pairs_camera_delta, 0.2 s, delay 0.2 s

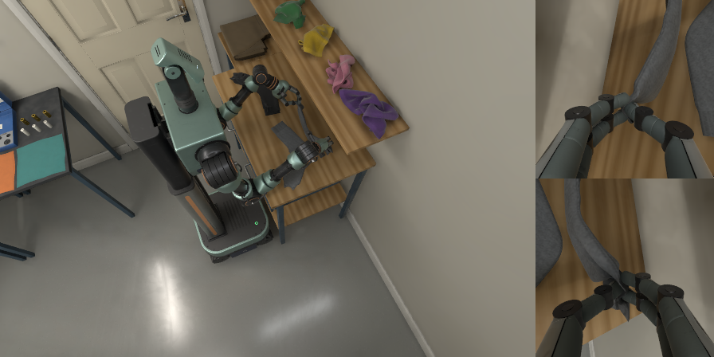R 264 -156 1388, 48 -23 85, 70 -49 -52, 0, tips 0 -10 144, 12 3 147, -12 3 146. L 146 -378 1503, 77 37 52, -62 66 42, 0, tips 0 8 145, 12 -3 146, -12 -3 147. Base. Camera 2148, -6 -44 -90

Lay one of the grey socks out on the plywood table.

R: position x=-15 y=+5 z=-11 rotation rx=+2.2 ry=-1.0 rz=+2.7 grip=+1 thumb thumb_x=+0 thumb_y=+21 thumb_z=-11 index index_x=+0 index_y=-17 index_z=-9 middle middle_x=+0 middle_y=-16 middle_z=-9 | L: position x=+0 y=+0 z=+0 grip=+1 thumb thumb_x=+0 thumb_y=-21 thumb_z=-12 index index_x=+0 index_y=+17 index_z=-9 middle middle_x=+0 middle_y=+17 middle_z=-10 | base forward=+0 left=+0 turn_left=+0.0
